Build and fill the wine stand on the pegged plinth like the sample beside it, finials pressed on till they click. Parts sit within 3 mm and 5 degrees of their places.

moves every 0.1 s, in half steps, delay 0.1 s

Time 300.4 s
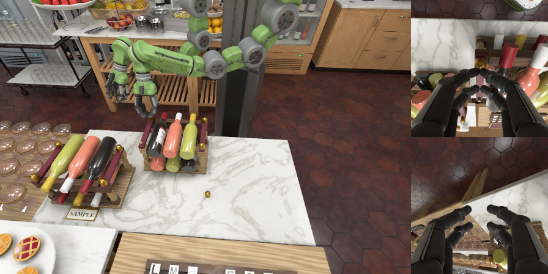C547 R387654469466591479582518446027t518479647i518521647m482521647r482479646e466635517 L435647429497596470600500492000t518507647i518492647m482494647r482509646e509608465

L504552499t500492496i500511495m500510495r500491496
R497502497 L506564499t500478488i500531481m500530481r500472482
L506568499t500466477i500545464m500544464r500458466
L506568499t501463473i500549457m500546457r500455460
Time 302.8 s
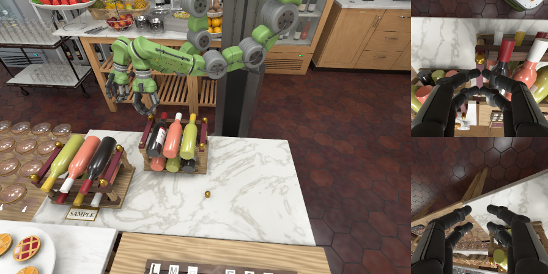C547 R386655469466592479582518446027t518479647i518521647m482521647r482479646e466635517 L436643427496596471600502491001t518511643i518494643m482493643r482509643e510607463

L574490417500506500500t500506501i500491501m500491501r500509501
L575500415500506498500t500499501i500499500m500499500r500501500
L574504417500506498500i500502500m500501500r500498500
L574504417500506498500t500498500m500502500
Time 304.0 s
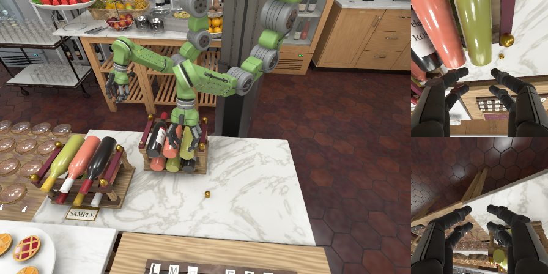C547 R387655469466592479582518446027t518479647i518521647m482521647r482479646e466635517 L481641376492596472597501475040t518528647i518472647m482472647r482528647e535615442

L571526422498508499500
L565548430498508500500
L554568443498508500500
L537588460498506500500
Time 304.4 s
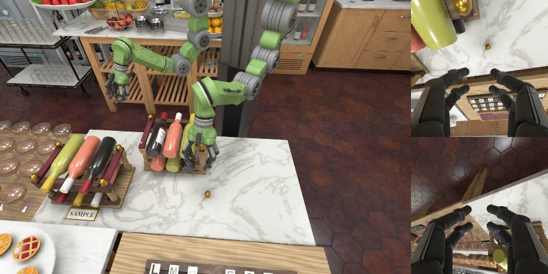C547 R387655469466592479582518446027t518479647i518521647m482521647r482479646e466635517 L495647359491596472595500469037t518527647i518473646m482473647r482527647e542617435

L523600478498506500500
L512610491498506500500
L504604499498506500500
L501592504
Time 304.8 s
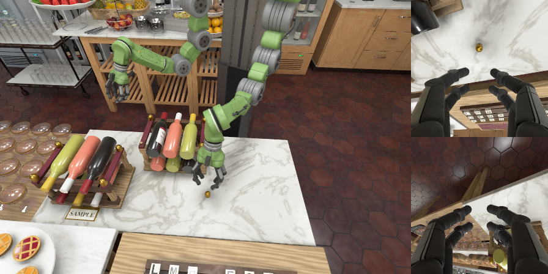C547 R387655469466591479582518446027t518479647i518521647m482521647r482479646e466635517 L500667353489596473594501465037t518527647i518473646m482473647r482527647e546623435

L499570504498504500500
L499552504
L500532502
L500516502
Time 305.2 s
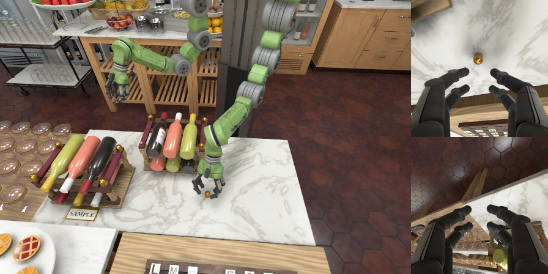C547 R387655469466592479582518446027t518479647i518521647m482521647r482479646e466635517 L500683353489595473593500462037t518527647i518473646m482473647r482527647e547627437

hold
hold
hold
L500522502502502500500
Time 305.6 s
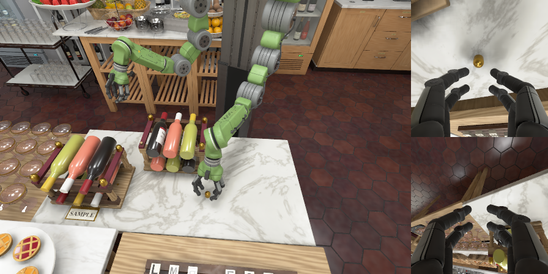C547 R387655469466592479582518446027t518479647i518521647m482521647r482479646e466635517 L500685353489595472593500462037t518527647i518473646m482473647r482527647e547628437

L499544502t500497500i500502500m500504500r500497500
L499548502t500495499i500506499m500507498r500494498
L499532502t500483494i500523492m500524491r500476491
L500516502t500498500i500502500m500501500r500498500
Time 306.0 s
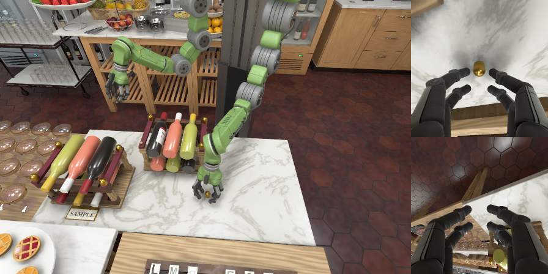C547 R387655469466592479582518446027t518479647i518521647m482521647r482479646e466635517 L500693353489596473592500462030t518523646i518477646m482478646r482522646e547628436

Lt500491497i500513496m500513496r500487496
L503502503t500505502i500494503m500490504r500510504
Lm500497503r500503503
Lt500496499i500506499m500503500r500497500
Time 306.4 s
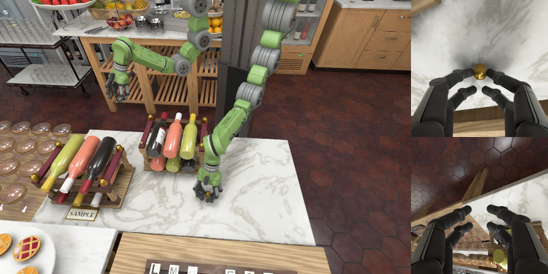C547 R387655469466591479582518446027t518479647i518521647m482521647r482479646e466635517 L500694354489596473592500462023t518520646i518481646m482485645r482515644e547628436

Lt500478491i500530486m500528486r500472486
Lt500466482i500546471m500543470r500457471
Lt500467481i500544469m500537472r500464473
Lt500470484i500541474m500530480r500470480
